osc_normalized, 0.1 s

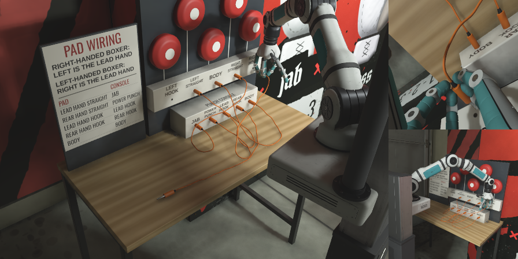R 594 -425 182, 3 0 -100, 99 -14 3, 89, tips 0 -119 127, 12 -4 147, 13 14 147, -13 14 147, -11 -4 146. Base. Camera -245 955 942, 56 -61 -56, -73 -68 1

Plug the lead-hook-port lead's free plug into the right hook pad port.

[0.017, -0.018, 0.004, 0.000, 0.000, 0.000, 0.06, 0.000, 0.000, 0.000, 0.000, 0.000, 0.000, 0.000, 0.000, 0.000, 0.000, 0.000, 0.000, 0.000, 0.000, 0.000, 0.000, 0.000, 0.000]
